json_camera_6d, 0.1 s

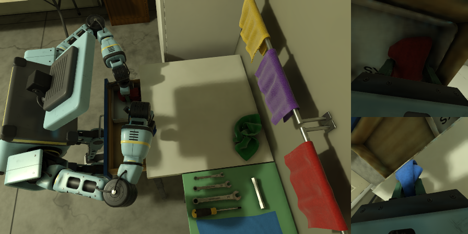R -133 67 1103, 1 45 90, 32 -85 42, 23. L -278 -131 1396, 1 44 90, -12 -89 44, 66. Base. Camera 1212, -1 -45 -90
{"right": {"position": [-0.133, 0.067, 1.103], "rotation": [-0.948, -0.282, 0.149, 0.319, -0.850, 0.420], "gripper": 0.023}, "left": {"position": [-0.278, -0.131, 1.396], "rotation": [-0.993, 0.109, -0.040, -0.116, -0.891, 0.438], "gripper": 0.066}, "base": [0.000, 0.000, 0.000]}

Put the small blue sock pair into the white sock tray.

{"right": {"position": [-0.133, 0.067, 1.103], "rotation": [-0.948, -0.281, 0.148, 0.318, -0.850, 0.421], "gripper": 0.022}, "left": {"position": [-0.278, -0.132, 1.394], "rotation": [-0.993, 0.110, -0.040, -0.116, -0.891, 0.438], "gripper": 0.066}, "base": [0.000, 0.000, 0.000]}
